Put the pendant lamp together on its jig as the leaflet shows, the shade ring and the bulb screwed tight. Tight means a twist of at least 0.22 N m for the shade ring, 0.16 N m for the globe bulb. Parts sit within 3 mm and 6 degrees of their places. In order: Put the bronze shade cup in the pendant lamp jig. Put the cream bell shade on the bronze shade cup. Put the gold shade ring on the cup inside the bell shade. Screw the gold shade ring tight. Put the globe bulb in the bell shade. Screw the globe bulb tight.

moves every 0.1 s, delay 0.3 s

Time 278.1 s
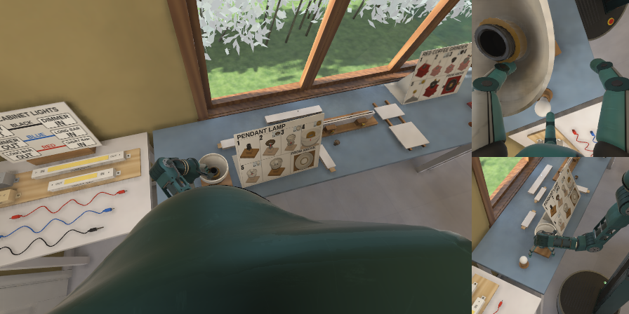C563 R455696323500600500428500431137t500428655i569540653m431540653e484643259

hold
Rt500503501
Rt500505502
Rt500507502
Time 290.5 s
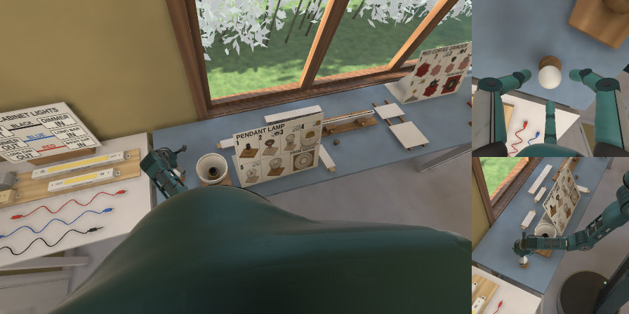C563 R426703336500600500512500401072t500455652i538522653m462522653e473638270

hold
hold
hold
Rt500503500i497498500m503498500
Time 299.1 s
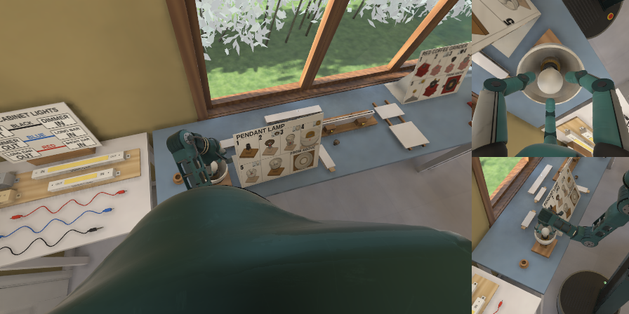C563 R474676332500600501415501448057t500463652i532518652m468519653e485641267

Rt500487500i511507500m489506500
Rt500483500i515508500m486508500
Rt500482500i516509500m484509500
Rt500482500i516509500m483510500
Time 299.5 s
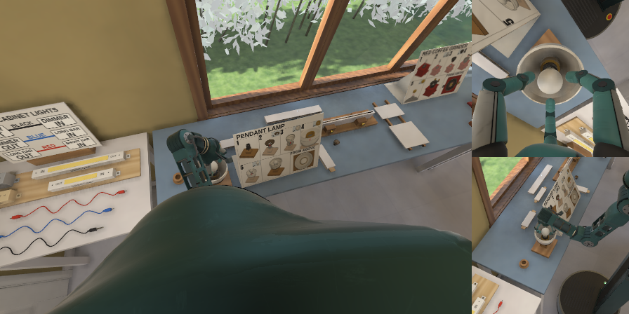C563 R474676332500600500415500448062t500461652i534519652m466520653e485641267

Rt500485500i516510500m483510500
Rt500484500i516510499m483510499
Rt500482500i517510499m484509499
Rt500488501
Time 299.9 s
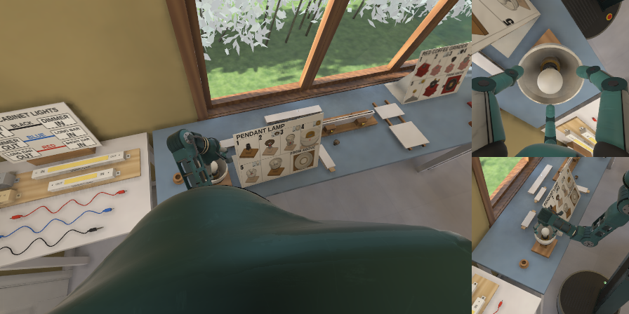C563 R474676332500600500415500448103t500439652i551530653m449530653e485641267

hold
Rt500496499m498501500
Rt500497499
Rt500498499
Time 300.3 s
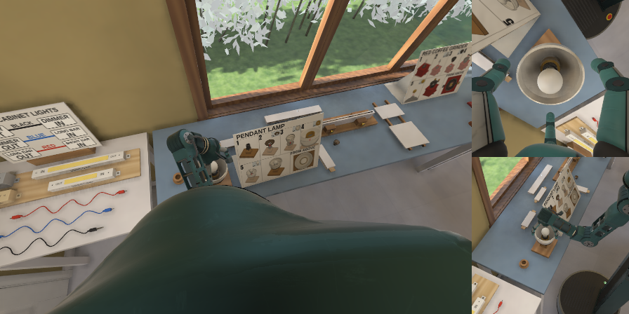C563 R474676332500600500415500448147t500419653i571541652m429541652e485641267

R498500498500499500500t500505500i495497500m504497500
R493502493500496500500t500507502i493496503m506496503
R487504488500492500500t500501500i499499500m501499500
R483507483500488500500t500501501i497498501m503499501
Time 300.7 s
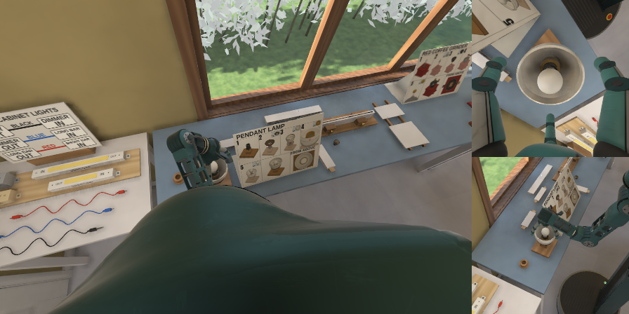C563 R474676332500600500415500448148t500415652i573542652m427542652e485641267

R483510483500487501500t500507502i488493503m511493503
R488512488500489501500t500502499i500500499m501500499
R494510490500493500500t500504500i495497501m505497501
R499506479500497500500t500496498i506504497m494503497
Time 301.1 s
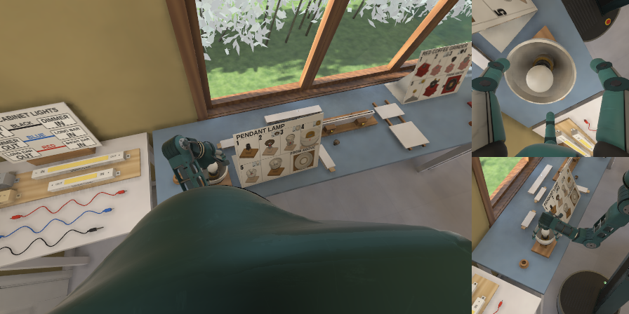C563 R469677328501600500421500439144t500419653i569540653m431540653e485642263

R498503469i504502499
R490502468
R480501477t500507502
R470500493t500510503
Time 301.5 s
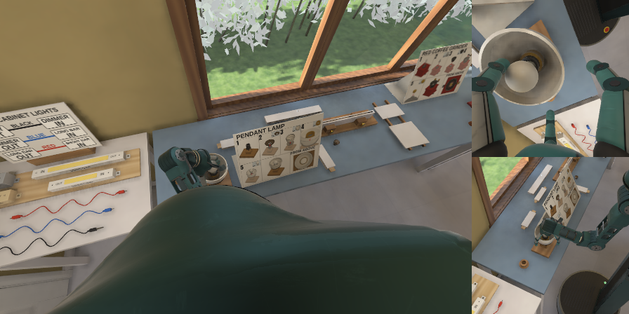C563 R466681321500600500428501431137t500418652i564537654m436537654e488644256

R467500511t500509503
R472500528t500505501
R487501534t500497500
R506501530t500494499
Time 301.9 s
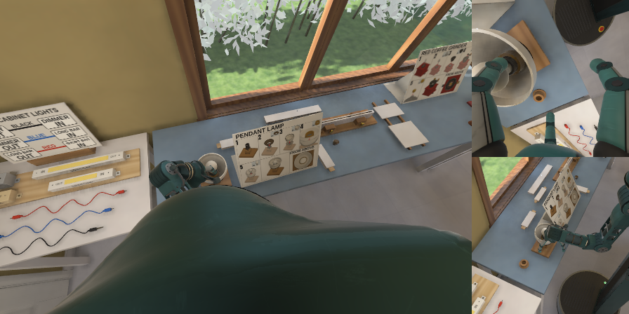C562 R460682312501600500427501432142t500420652i568539653m431540652e487645254

R521500519t500493499
R530499503t500491498
R532500488t500490497
R529500473
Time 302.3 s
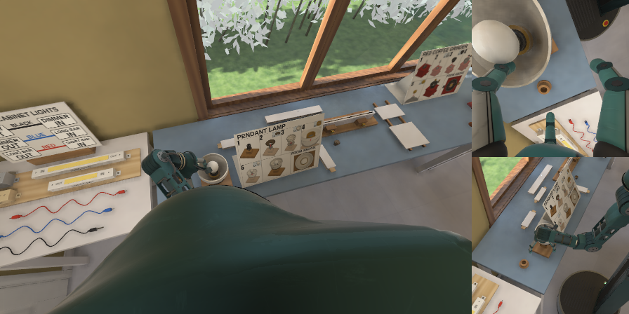C563 R455682322500600500428500430137t500428654i568539653m431540652e483642261

R515498466
R497498468t500508503
R481500479t500510503
R470501496t500511503
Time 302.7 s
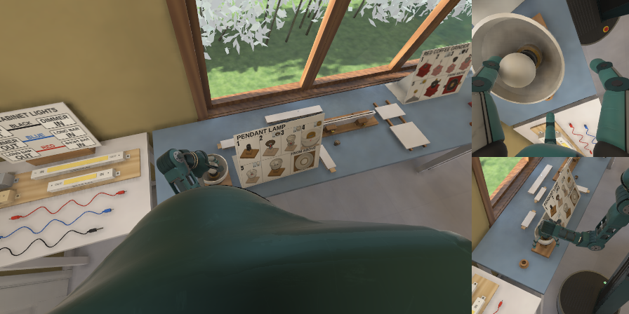C563 R464683320499600499430499429148t500411649i568539653m431540652e488644254

R467501512t500510502
R473500527t500504501
R488500532
R507500529t500494499
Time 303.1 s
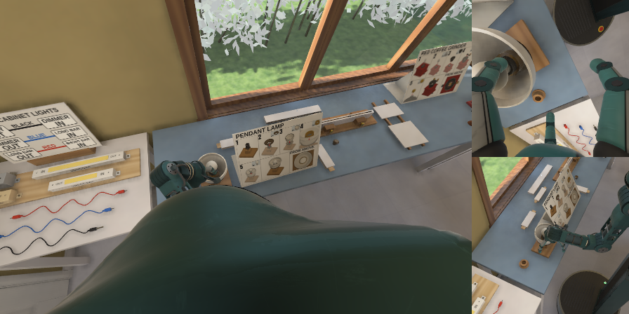C562 R460683313501600500427500432142t500421652i568539653m431540652e488645254

R521500520t500492499
R530500504t500490498
R532500489t500489497
R530501473t500493498
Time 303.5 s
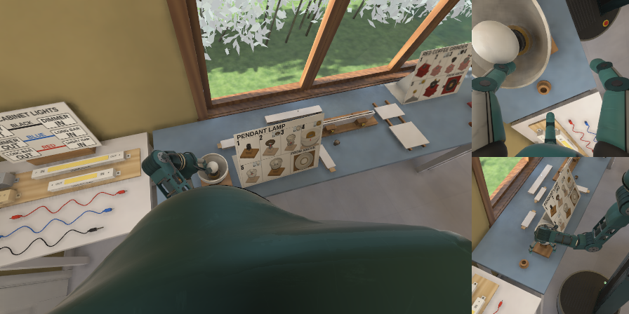C563 R454683322500600500428500430136t500430654i568539653m431540652e483642261

R516498466t500503501
R497498468t500508503
R481500478t500510503
R470501495t500511503
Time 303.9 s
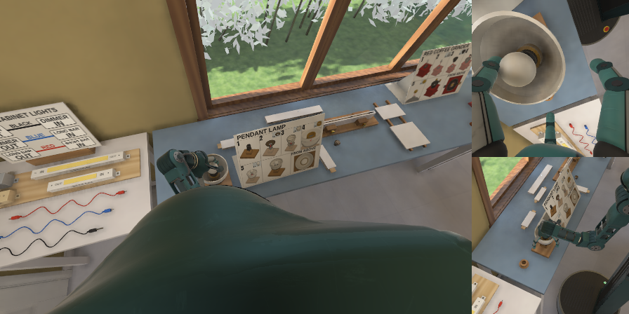C563 R464684320499600499430499429148t500411649i568539653m431540652e488644254

R467501512t500510503
R474499528
R489500532
R507500529t500494499
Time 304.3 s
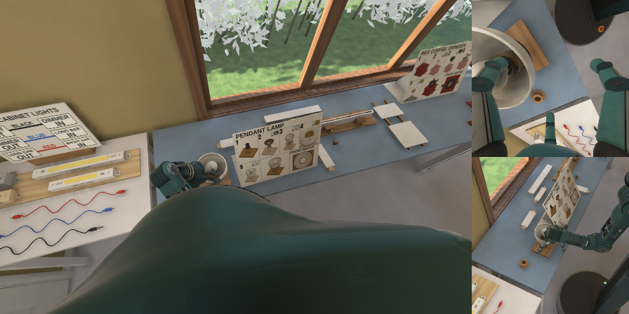C562 R460684312501600500427500432142t500421652i568539653m431540652e488645254

R521500519t500492498
R530500504t500489497
R531500493t500489497
R524500488t500492497
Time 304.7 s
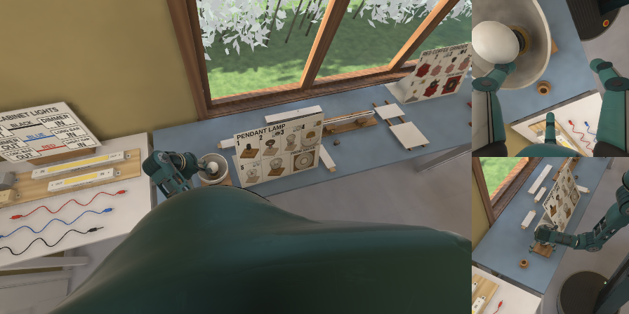C563 R454684322500600500428500430136t500430655i568539653m431540652e483642260

hold
Rt500504501
Rt500506502
Rt500508503
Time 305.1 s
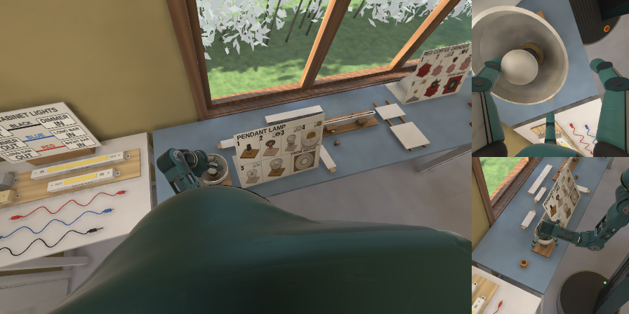C563 R463684322499600499430499429146t500414650i568539653m431540652e487644256

R500500496t500510503
R505500481t500511504
R505500469t500513504
R491500469t500515505
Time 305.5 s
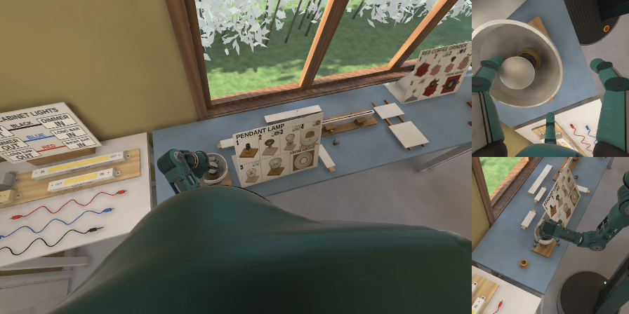C563 R464684323500600500428500430147t500413650i568539653m431540652e487644257

R479498476t500516505
R481495485t500513503
R492490491t500503501
R500483496t500495499
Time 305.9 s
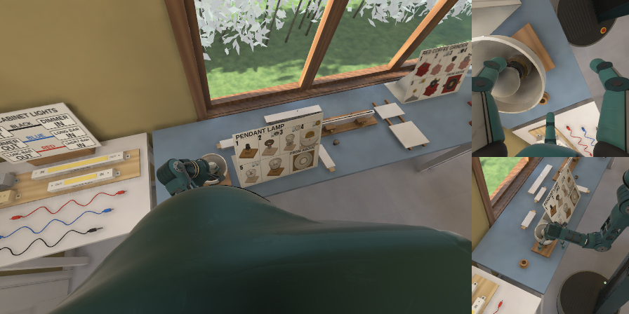C563 R464684313500600500428500431144t500417651i568539653m431540652e489645251

R503480498t500492498
R502487499
hold
hold
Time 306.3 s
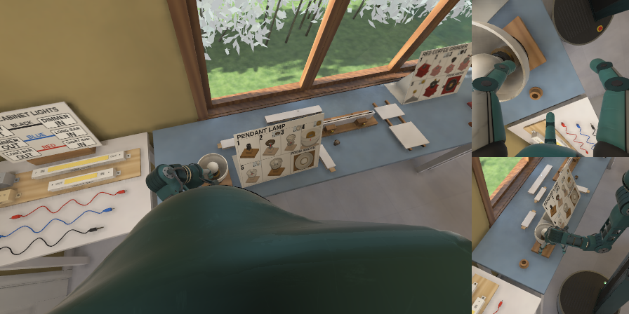C563 R460679308500600500428500431138t500427654i568539653m431540652e490645251

hold
hold
hold
hold
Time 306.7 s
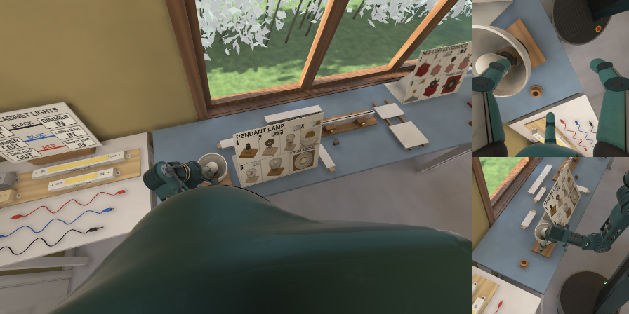C563 R460676309500600500428500431142t500421653i568539653m431540652e489645252

R501500500
hold
hold
R504499507500499500500t500502500m502499501
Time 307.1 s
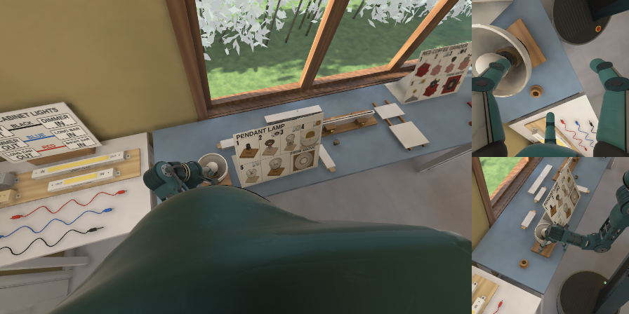C563 R460676309500600500428500431142t500421653i568539653m431540652e489645252

R508499513500498500500t500507500i496498500m505497501
R509499515500497500500t500506500m505497500
R508500514500496500500
R508500515500494500500t500501500i497498500m503498500
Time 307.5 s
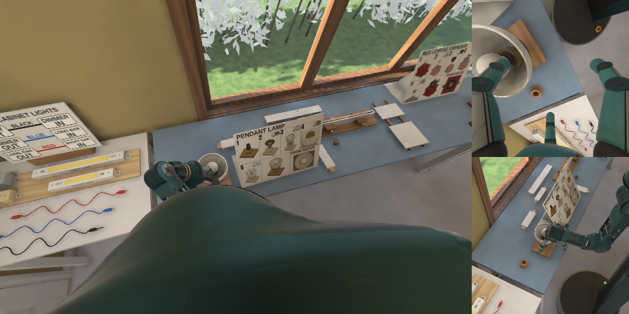C563 R461676310500600500428500430141t500421653i568539653m431540652e489645252

R508500515500493500500t500501500i497498500m504498500
R508499515501492500500t500502500i497498500m504497500
R509499515501490500500t500503500i497498500m504498500
R509499516500489500500t500503500i497498500m504498500
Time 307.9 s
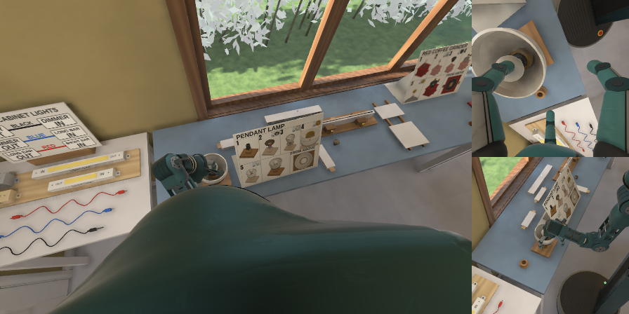C563 R465676316500600499433500426130t500427653i564537653m437536652e488644254

R509500516500489500500t500503500i497498500m504497500
R509500515501489500500t500503500i497498500m504497500
R508499514501488500500t500503500i497498500m504497500
R507499513500487500500t500503500i497498500m505497500
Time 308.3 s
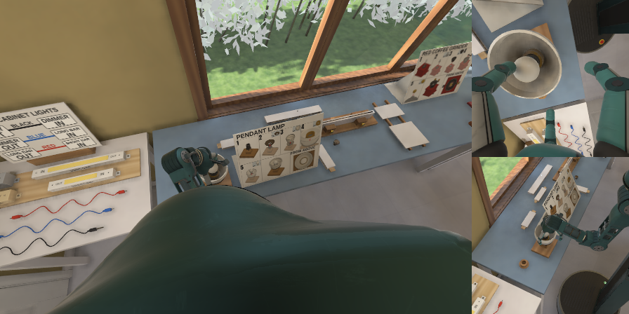C563 R468676323500600499444500417121t500430653i560535653m441534652e489644256

R507499512500487500500t500503500i496498500
R506500510501487500500t500503500m505497500
R505500508501487500500t500504500i496498500m505497500
R503500505500488500500t500504500i496498500
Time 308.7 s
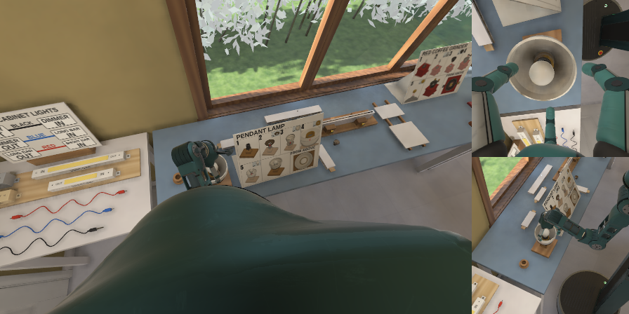C563 R472676329500600499460499409112t500434653i557533653m446531652e490644258

R502500503500488500500t500504500i496498500m505497500
R501503502500488500500t500504500i496498500m504497500
R500505500500488500500t500504500i496498500m504497500
R500507500500489501500t500504500i496498500m504497500
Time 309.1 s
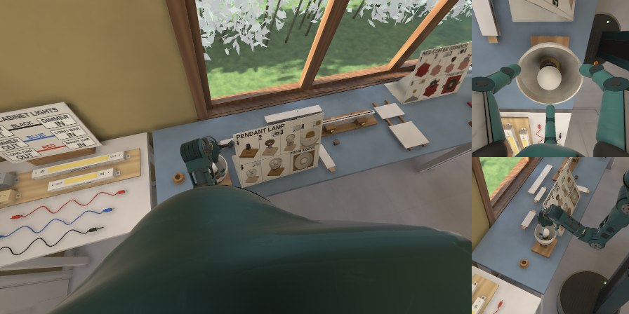C563 R474676332500600500478500403102t500438653i553530653m452528652e491644258

R500508500500491501500t500504500i496498500m504497500
R500509500500492500500t500503500i496498500m504498500
R500509500501492500500t500504500i496498500m504498500
R500508500501493500500t500505500i496498500m504498500
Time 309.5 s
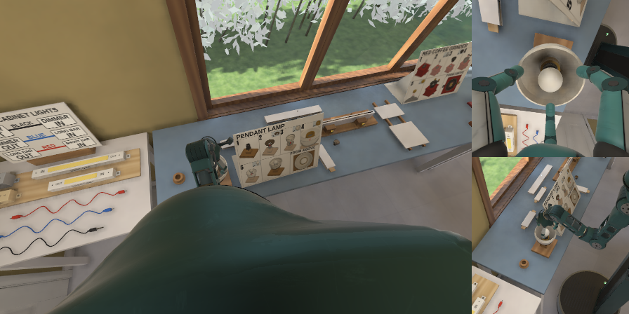C563 R474677333500600500495500400092t500443653i549528653m457525652e492644257

R500507499500495500500t500505500i496498500m504498500
R500506500500497500500t500505500i496498500m504498500
R500504500500498500500t500505500i496497500m504498500
Rt500505500i496497500m504498500
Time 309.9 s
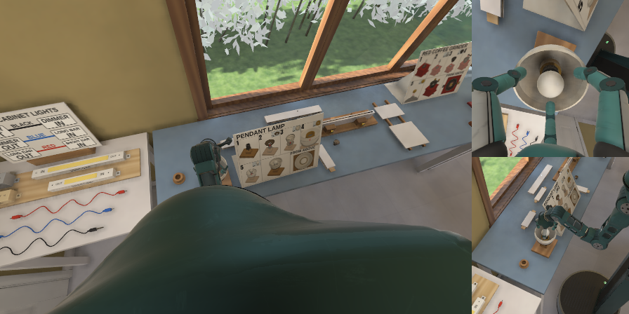C563 R474681333500600500507500400082t500448653i544526653m461523652e493644255

Rt500505500i496497500m504498500
Rt500505500i495497500m504498500
Rt500505500i495497500m504498500
R500500500t500505500i495497500m504498500
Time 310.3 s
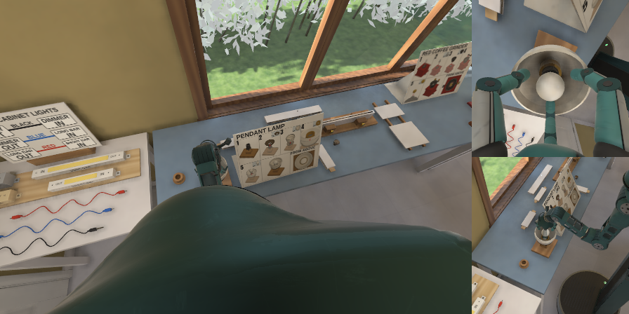C563 R474683333500600500510500400071t500454653i540523653m465520652e493645254

Rt500505500i495497500m504498500
Rt500505500i495497500m504498500
Rt500505500i495497500m504498500
Rt500505500i495497500m504497500
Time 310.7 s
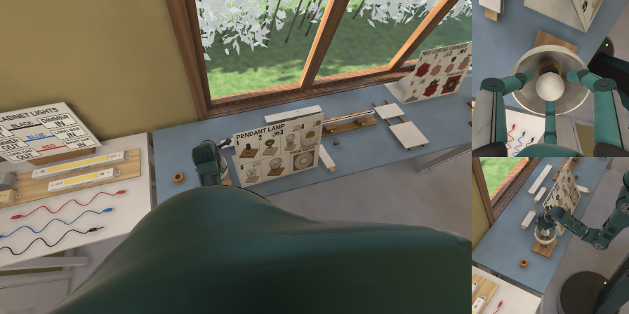C563 R474683333500600500510500400060t500460653i534520653m470518652e493645254

Rt500505500i495497500m500500499
Rt500505500i495497500m499500500
Rt500501499i498499499m502499499
R500500500500501500500t500507497i491495496m512493496
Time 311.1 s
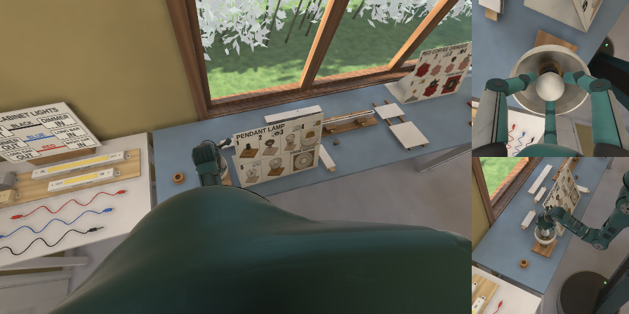C563 R474683333500600500510500400049t500466653i528516653m472516653e493645254

R500500500500510500500t500513495i483490492m520488492
R500500500500520500500t500518494i477487489m524486489
R500500501500525500500t500517494
R500500501500526500500i478488490
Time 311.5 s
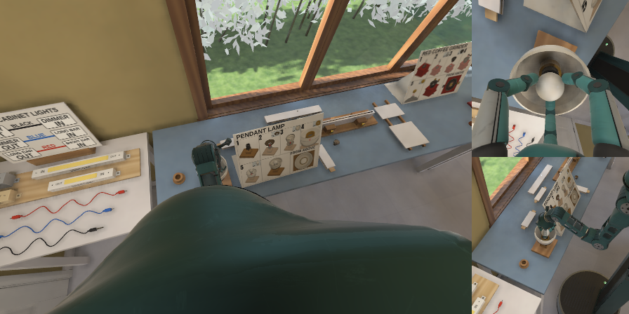C563 R474683333500600500508500400045t500469652i526515652m473516652e493645254

R500500500500526500500
R500500501500526500500i478488490
R500500501500527500500i478488490
R501501501500527500500
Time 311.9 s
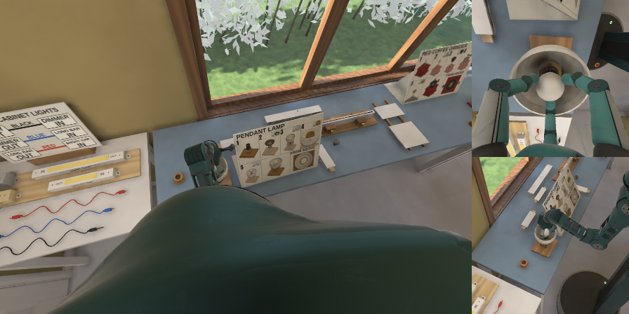C563 R474683333500600500473500404043t500470652i526515652m474515652e492644256

R501502500499527499500
R500502500499526499500
R500503501499517500500
R501504501499508500500
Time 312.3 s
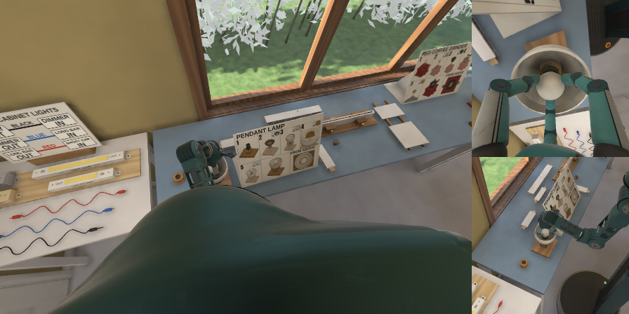C563 R474682333499600501440500420041t500472651i525514652m475515652e489644260

hold
hold
R500500501500500500500t500513495i479489490
Ri479489490m521488490
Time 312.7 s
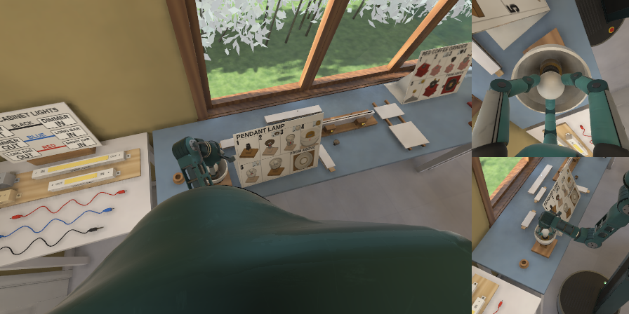C563 R474682333500600501426500433040t500472651i525514652m475514651e487643263

R500501501i479489490
Ri478489490
R500500500500500500500i478489490
Ri478490490m521489490
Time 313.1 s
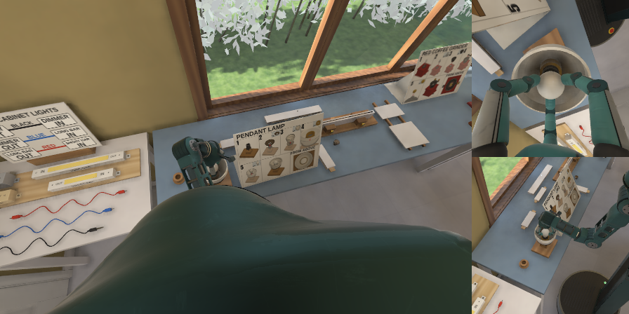C563 R474682333500600501427500432040t500472651i525514652m476514651e487643263

Ri478490490m521489490
Ri478490490
Ri479490490m520490491
Rt500506498i490495496m510495496
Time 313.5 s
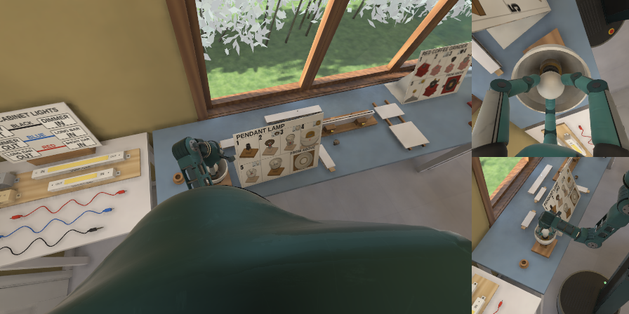C563 R474682333500600501428500431040t500472651i525514652m476514651e487643263

Rt500499500i500500501m500500501
Ri501500500m499500500
Rt500498500i501501500m499501500
Rt500498500i501501499m499501499
Rt500497500i503501500m498501500
Rt500494500i506503500m494503500
Rt500495501
Rt500496501
Rm498501501
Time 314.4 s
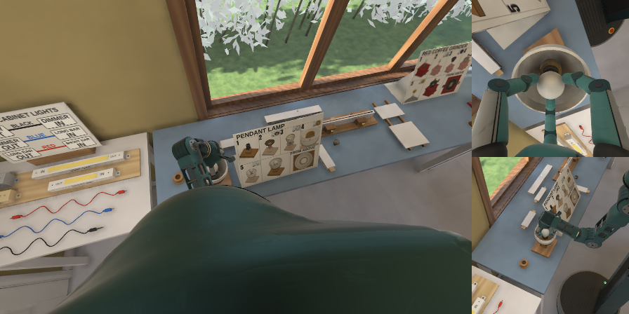C563 R474682333500600501427500432046t500469651i527516652m473516652e487643263

R500498500500501500500
R500495500499502500500
R500492500499502500500
R500488500
